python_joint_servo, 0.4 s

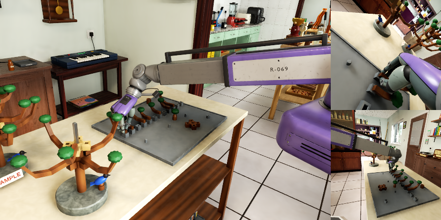R joints -22 76 229 39 -73 -99, 651 368 41, 7 4 -100, -33 94 1, 7, tips 16 37 121, 24 60 122, 7 59 123, -8 29 70, -17 30 60. Torso joints 706. Base. Camera -132 765 531, 72 -55 -42, -59 -81 5
arm.servo_j([-0.387, 1.323, 0.229, 0.685, -1.280, -1.735])
arm.gripper.move(0.007)
arm.move_thumb(0.016, 0.037, 0.121)
arm.move_index(0.024, 0.060, 0.122)
arm.move_middle(0.007, 0.059, 0.123)
arm.move_ring(-0.008, 0.029, 0.070)
arm.move_little(-0.017, 0.030, 0.060)
torso.move(0.706)
base.move(0.000, 0.000, 0.000)

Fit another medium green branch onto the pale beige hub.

arm.servo_j([-0.395, 1.362, 0.220, 0.677, -1.296, -1.688])
arm.gripper.move(0.000)
arm.move_thumb(0.017, 0.053, 0.115)
arm.move_index(0.023, 0.054, 0.121)
arm.move_middle(0.006, 0.050, 0.118)
arm.move_ring(-0.008, 0.028, 0.064)
arm.move_little(-0.017, 0.031, 0.057)
